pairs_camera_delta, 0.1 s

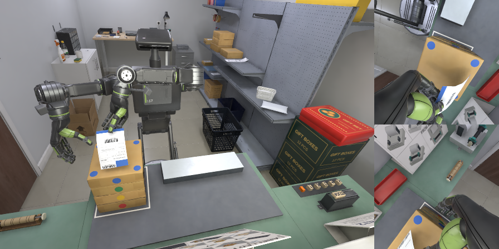R -396 99 685, 64 66 39, -73 68 5, 80, tips 15 -1 125, 21 94 125, 4 94 125, -13 95 121, -27 96 107. L -290 24 714, -35 85 -39, 5 -40 -91, 0, tips 15 -40 124, 21 -54 126, 4 -53 125, -13 -49 121, -28 -50 109. Base. Camera 1612, 6 -82 -57

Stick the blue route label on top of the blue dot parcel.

R: position x=+0 y=+0 z=+0 rotation rx=+0.0 ry=-0.1 rz=+0.1 grip=-1 thumb thumb_x=+0 thumb_y=+0 thumb_z=+0 index index_x=+0 index_y=+0 index_z=+0 middle middle_x=+0 middle_y=+0 middle_z=+0 ring ring_x=+0 ring_y=+0 ring_z=+0 little little_x=+0 little_y=+0 little_z=+0 | L: position x=+1 y=+3 z=+3 thumb thumb_x=+0 thumb_y=-2 thumb_z=+0 index index_x=+0 index_y=+1 index_z=+0 middle middle_x=+0 middle_y=+0 middle_z=-1 ring ring_x=+0 ring_y=+0 ring_z=+0 little little_x=+0 little_y=+0 little_z=+0 | base forward=+0 left=+0 turn_left=+0.0
